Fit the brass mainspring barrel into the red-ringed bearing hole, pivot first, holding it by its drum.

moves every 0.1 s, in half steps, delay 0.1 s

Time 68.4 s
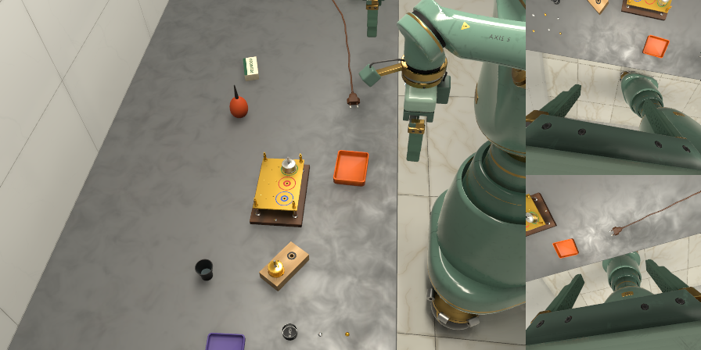C549 R542689524501600501521499598110e568637591 L547681425500600499521501598110e609623388

hold
R500506500 L500506500e504492512
R500522500e497510501 L499520502e508488527
R499538502e496520502 L499536502e508498534
R499546502e492530504 L497544501e508510532
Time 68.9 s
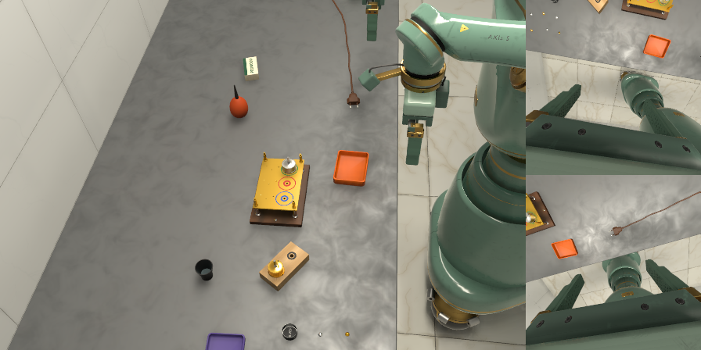C549 R542693524501600501521499598110e568638591 L547685425500600499521501598110e610621391

R500544500e491532503 L500544500500500500500e507520526
R503534499e491528503 L503534499e510524524
R503518499e496520502 L506518499e514520522
R504502501 Le511506512
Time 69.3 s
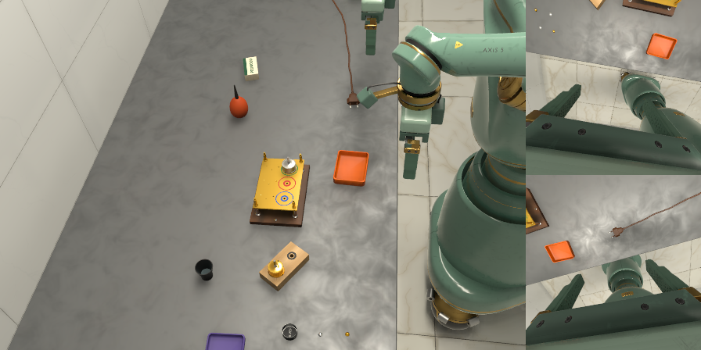C549 R542702524501600501521499598110e566645592 L547694425500600499521501598110e612625397

L503498499
hold
hold
hold
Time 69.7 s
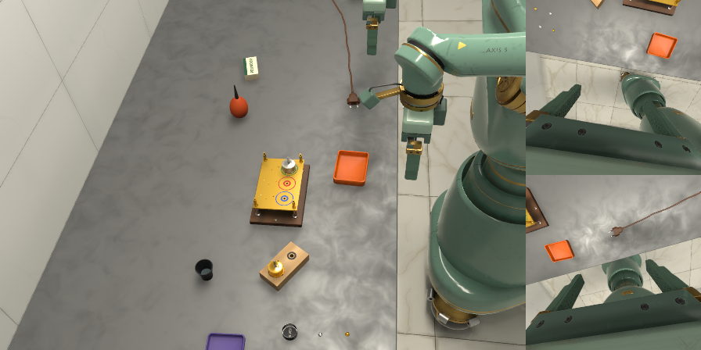C549 R542702524500600501521499598110e566645592 L547694425500600499521501598110e613626399

R500500500 L480508494500502500500e477516480
L457518485500506500492e451534462
L432530476500510500500e425552450
L415538472502512501490e414554456
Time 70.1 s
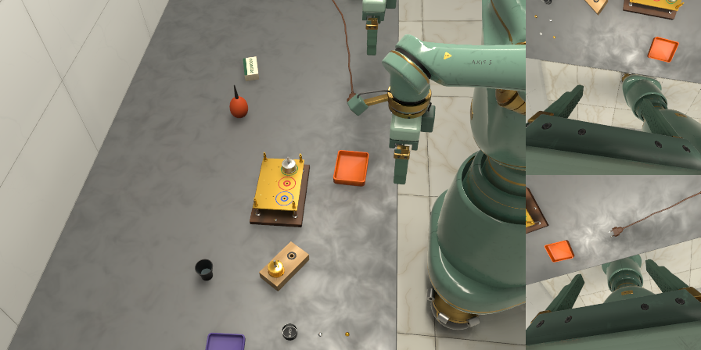C549 R542702524500600501521499598110e566645592 L540696423500600499524501597102e608629395

L409540470502512501500e415544476
L408540469499514502489e416538489
L403540468499514502500
L404540467501514503490
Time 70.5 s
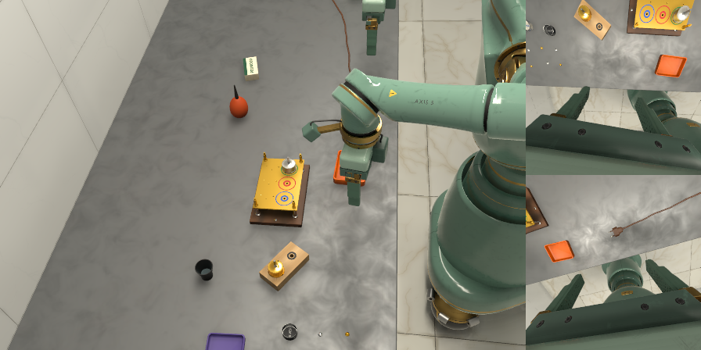C549 R542702524500600501521499598110e566645592 L520705416501600500534500594081e588639389

L407540466499514504500
L404540467499514504489
L406542468501514503500
L410548469499514502496
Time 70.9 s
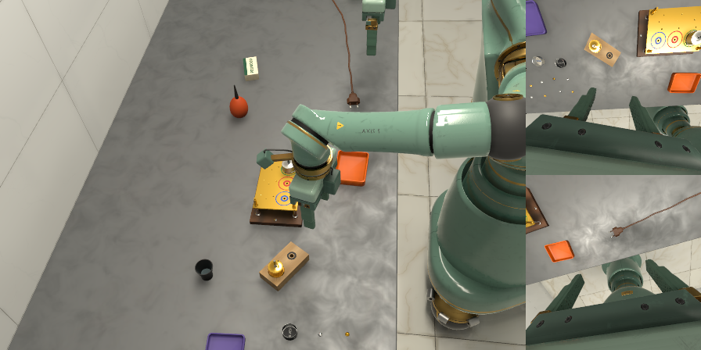C549 R542702524500600501521499598110e566645592 L499714409501600501543499590060e570646392

L416558470498510503500
L425568476499506504500
L445572482499504504500
L466568489
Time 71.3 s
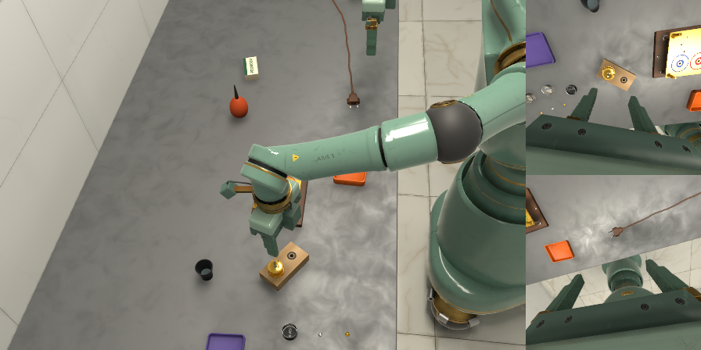C549 R542702524500600501521499598110e566645592 L482729403501600501549499587056e553655400

L483546496
L493524500
L499510502
L499504502
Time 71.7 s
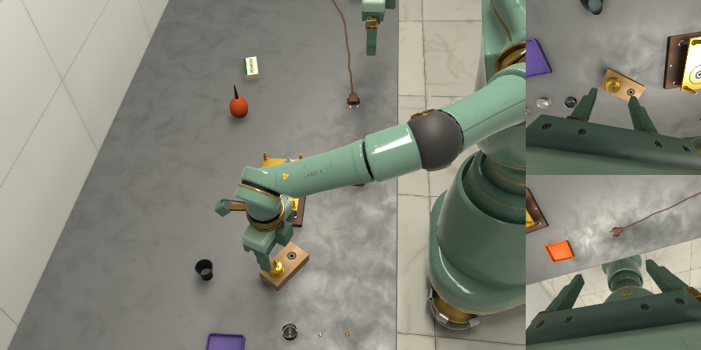C549 R542702524501600501521499598110e566645592 L479738402500600500550499587056e548662402

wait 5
L502498501
hold
L503498499
hold
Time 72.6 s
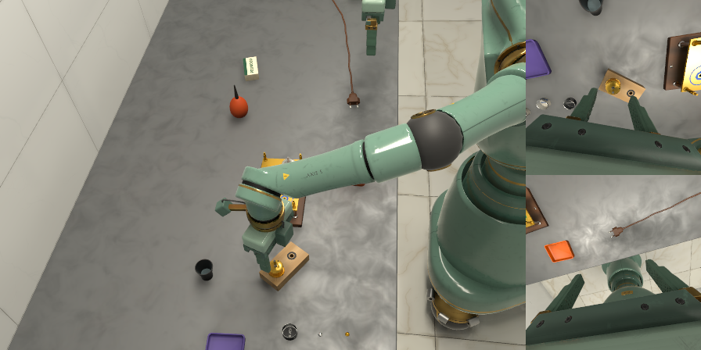C549 R542702524501600501521499598110e566645592 L478738403500600500550500587056e548662402

hold
hold
L500514500
L500530500500500500492
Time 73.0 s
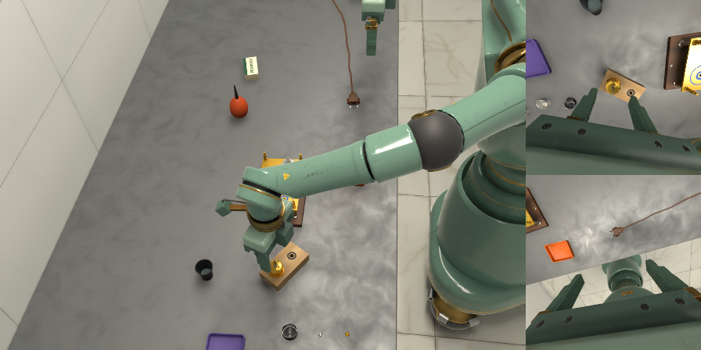C549 R542702524501600501521499598110e566645592 L479738402500600500550500587056e548662402

L500538500
L500540500500500500495
L500532500
L500522500
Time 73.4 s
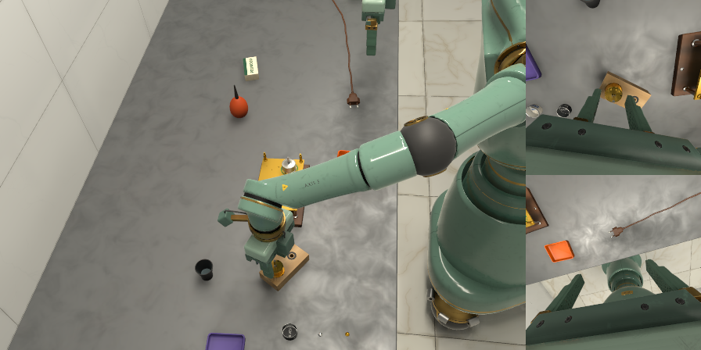C549 R542702524501600501521499598110e566645592 L478747402500600500550499587044e546665403

L502514501
L502508501
hold
hold
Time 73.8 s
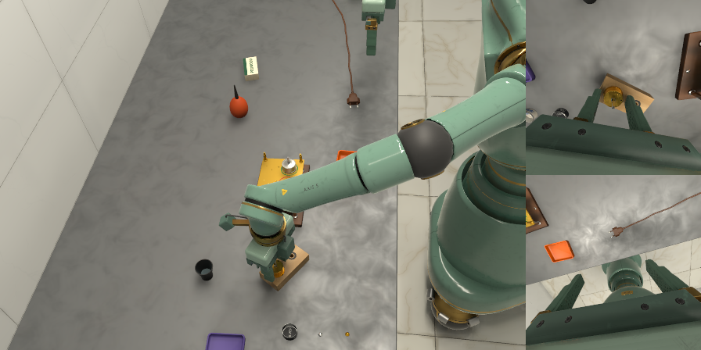C549 R542702524501600501521499598110e566645592 L478750403500600500550500587044e546667403

L501498498499500502478
hold
L502498501500500500500
hold
hold
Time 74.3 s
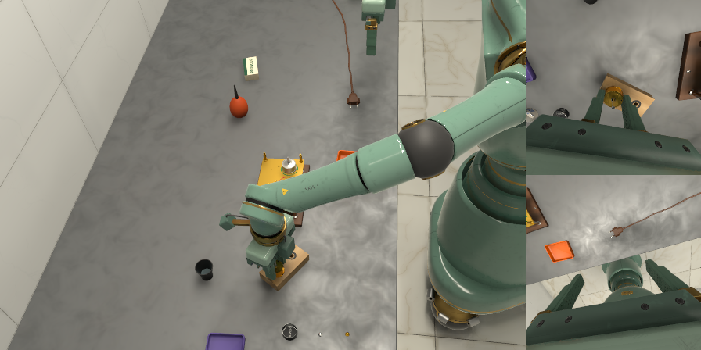C549 R542702524501600501521499598110e566645592 L478750402500600500550500587031e546667403

hold
L501488498
L503472499500502500500
L502450504500508500500
L501430510500518500500
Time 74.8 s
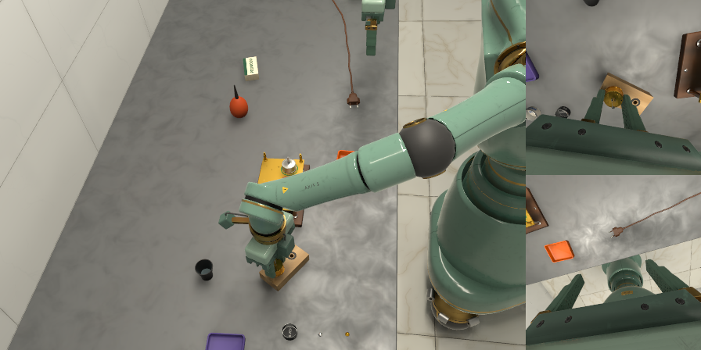C549 R542702524501600501521499598110e566645592 L478747402500600500550500586031e546666403

L503420528500528500500
L508422549500532500500
L511448573501534498500
L514476594501536498500
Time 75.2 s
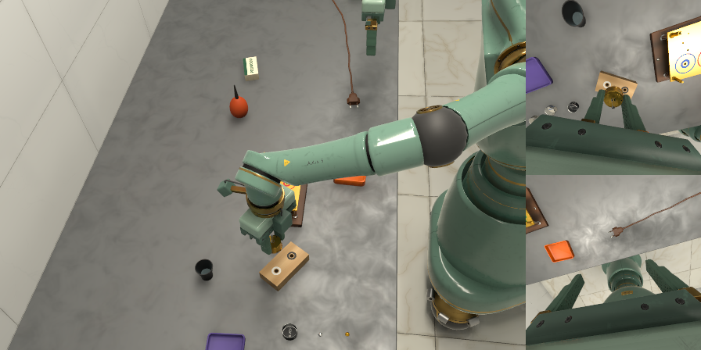C549 R542702524501600501521499598110e566645592 L479731408499600500566501576031e550658402

L513490603500536500500
L513496603500536500500e487494520
L514498604500536500500e483500522
L515500599500534500500e482502524
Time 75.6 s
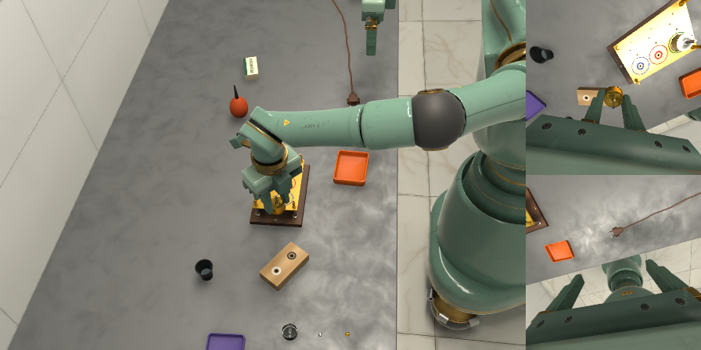C549 R542702524501600501521499598110e566645592 L482728430500600500584501555031e548654406

L514504601501532498500e478510526
L512516593503526499500e475506534
L509534566502516501500e477508530
L505546535e481518518
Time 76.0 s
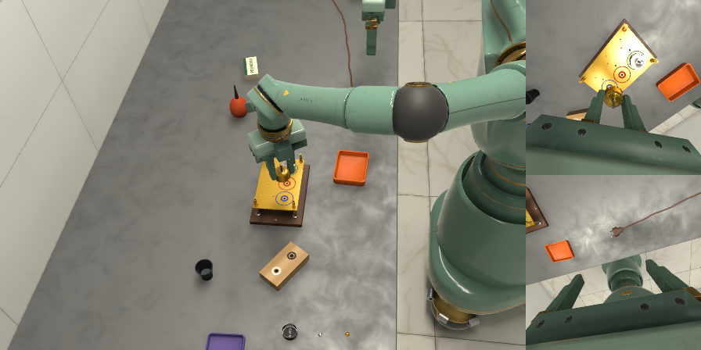C549 R542702524501600501521499598110e566645592 L485730451500600500594500533031e543655413

L503538514
L502520504
L503508499
L501502498
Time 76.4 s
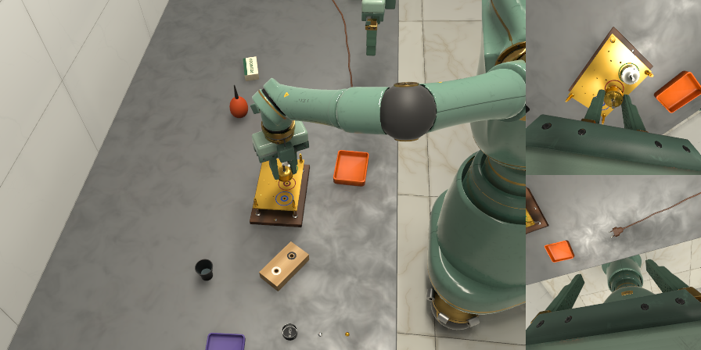C549 R542702524501600501521499598110e566645592 L485738456500600500595500531031e540658416

hold
L500500500
hold
hold
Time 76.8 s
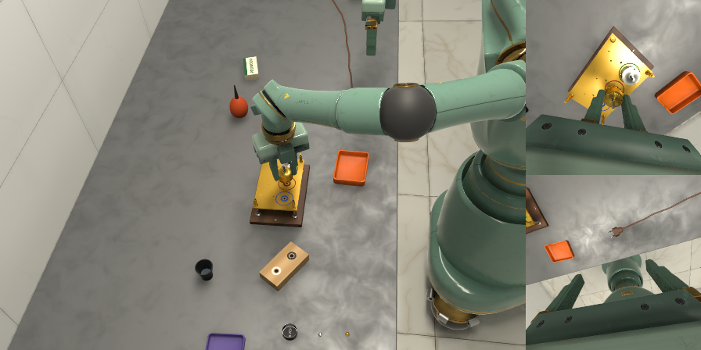C549 R542702524501600501521499598110e566645592 L485739456500600500595500531031e540658416

L503506499
L504516501
L504514501
L503506499
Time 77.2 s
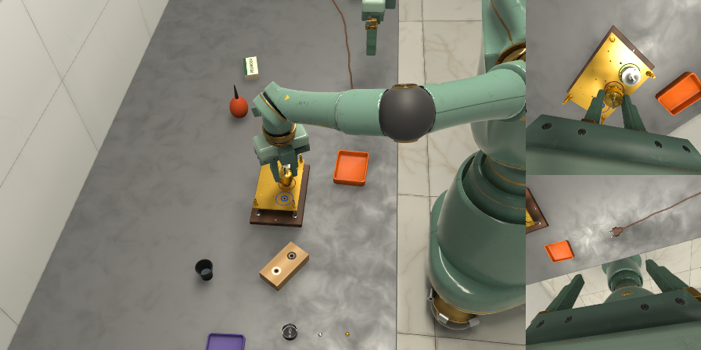C549 R542702524501600501521499598110e566645592 L485741456500600500595500531031e540659416

hold
L502500501
hold
hold
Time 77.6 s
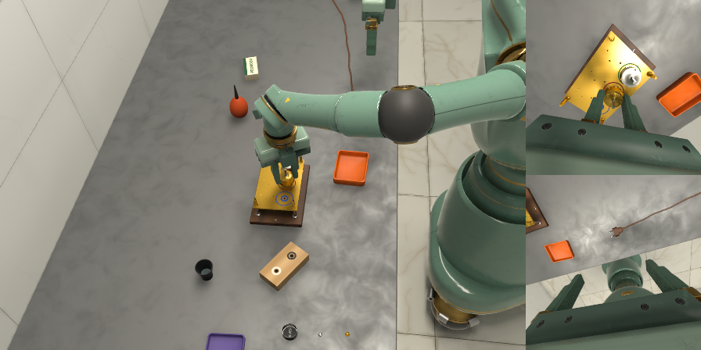C549 R542702524501600501521499598110e566645592 L486742456500600500595500531031e540659416

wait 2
L502500501
L502504501498500499500
L503504499
L501504498
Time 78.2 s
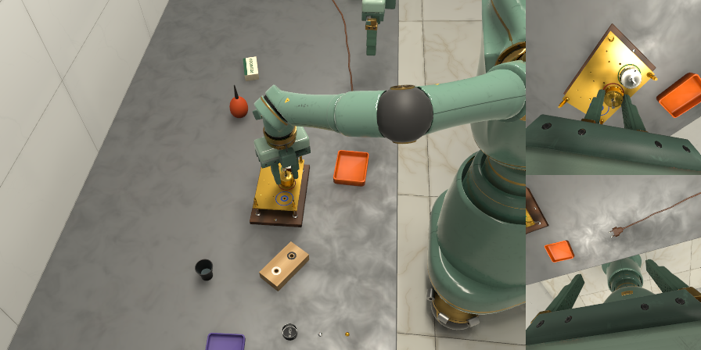C549 R542702524501600501521499598110e566645592 L486743457500600499595500531031e539660416

L500504500
L502506501
L502504501
hold
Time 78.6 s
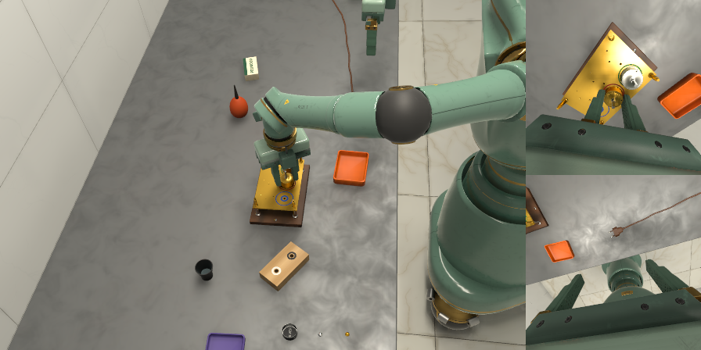C549 R542702524501600501521499598110e566645592 L486744456500600499595500531031e539660416

L502502501
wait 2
L502502501500500500511
L502500501
hold
L500494500
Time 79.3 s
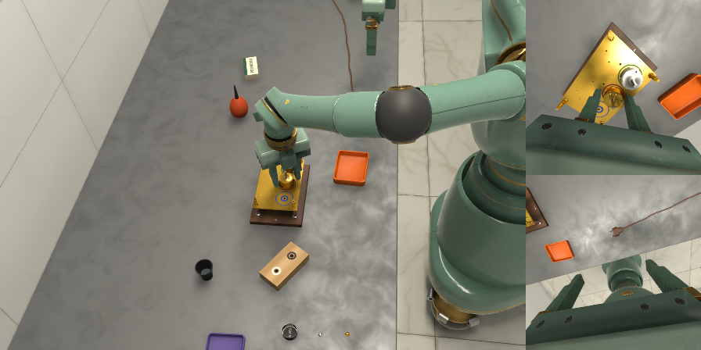C549 R542702524501600501521499598110e566645592 L486744457500600499595500531042e539660416

L501484498
L503470499
L502450501
L500434500500500500525
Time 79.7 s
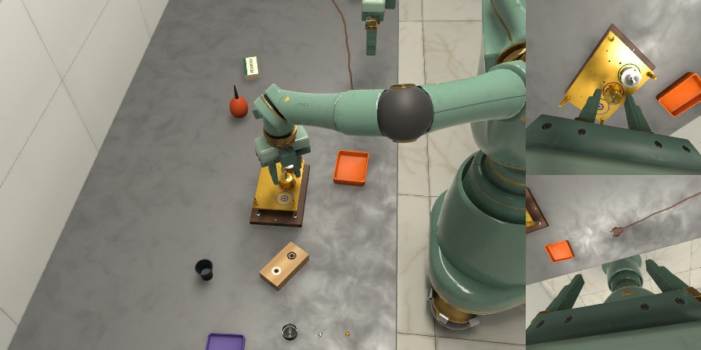C549 R542702524501600501521499598110e566645592 L486741456500600499595500531042e540659416

L500422500e515482488
L502418501500500500529e513488487
L500430500
L500448500
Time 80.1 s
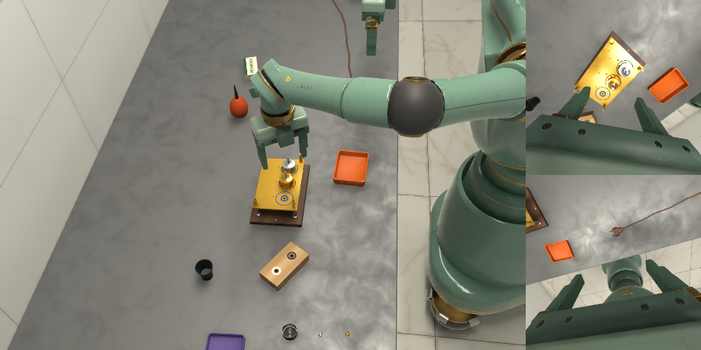C549 R542702524501600501521499598110e566645592 L486725457500600499595501531080e543654414

L502472501
Le499504497
L501500498
hold
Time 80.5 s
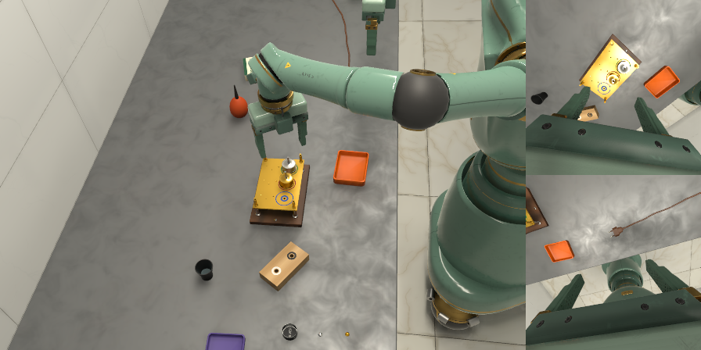C549 R542702524501600501521499598110e566645592 L486718457500600499595500531080e544652414

hold
hold
hold
hold
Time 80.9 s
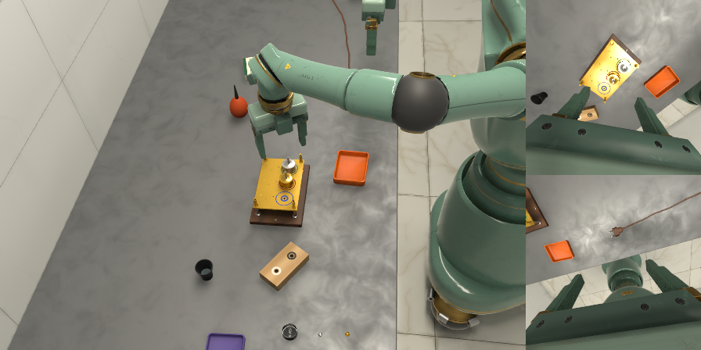C549 R542702524501600501521499598110e566645592 L486718457500600499595500531080e544652414

hold
hold
hold
hold
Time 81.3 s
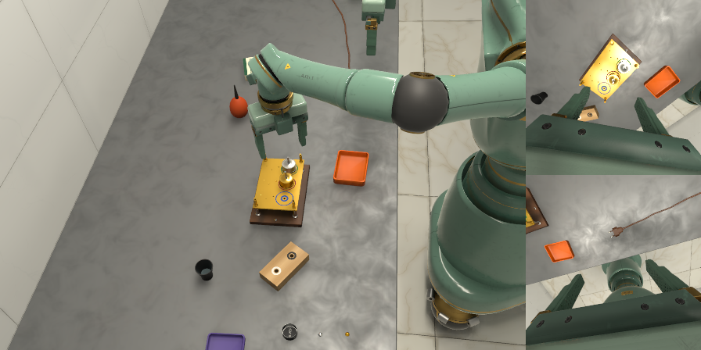C549 R542702524501600501521499598110e566645592 L486718457500600499595500531080e544652414

done
